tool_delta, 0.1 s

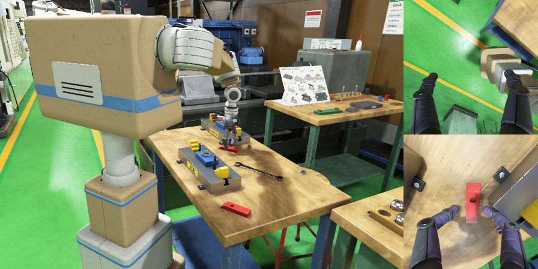R 134 490 1184, 0 100 -1, 50 1 87, 45, tips 0 -31 146, 0 30 147. L -458 279 1331, 0 100 0, 87 0 -50, 126, tips 0 75 146, 0 -74 147. Base. Camera 520, 0 35 94, 100 -1 0

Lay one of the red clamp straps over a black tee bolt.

R501501514499500500501t500499500i500500500 L500500500500500500500 B500500500
